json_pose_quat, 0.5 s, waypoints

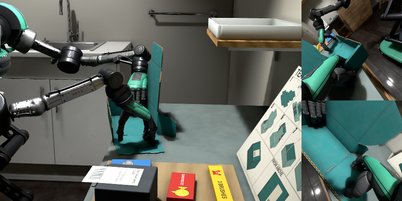R 582 -179 822, -13 5 -99, 89 45 -9, 70, tips 15 4 124, 21 89 125, 4 88 125, -13 90 122, -28 91 108. L 568 121 828, 0 1 -100, 21 98 1, 2, tips 19 -55 122, 20 -75 125, 3 -69 125, -12 -64 121, -27 -66 109. Base. Camera 620 -1309 1245, 1 97 -26, 100 -1 1
{"right": {"position": [0.582, -0.179, 0.822], "rotation": [0.068, -0.526, -0.848, 0.013], "gripper": 0.070, "thumb": [0.015, 0.004, 0.124], "index": [0.021, 0.089, 0.125], "middle": [0.004, 0.088, 0.125], "ring": [-0.013, 0.090, 0.122], "little": [-0.028, 0.091, 0.108]}, "left": {"position": [0.568, 0.121, 0.828], "rotation": [0.003, -0.106, -0.994, -0.003], "gripper": 0.002, "thumb": [0.019, -0.055, 0.122], "index": [0.020, -0.075, 0.125], "middle": [0.003, -0.069, 0.125], "ring": [-0.012, -0.064, 0.121], "little": [-0.027, -0.066, 0.109]}, "base": [0.000, 0.000, 0.000]}

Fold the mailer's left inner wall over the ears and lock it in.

{"right": {"position": [0.553, -0.180, 0.811], "rotation": [0.069, -0.566, -0.821, 0.015], "middle": [0.004, 0.089, 0.126]}, "left": {"position": [0.568, 0.121, 0.826], "rotation": [0.004, -0.107, -0.994, -0.005], "gripper": 0.000, "thumb": [0.019, -0.084, 0.105], "index": [0.021, -0.052, 0.119], "middle": [0.004, -0.060, 0.122], "ring": [-0.012, -0.063, 0.120]}}
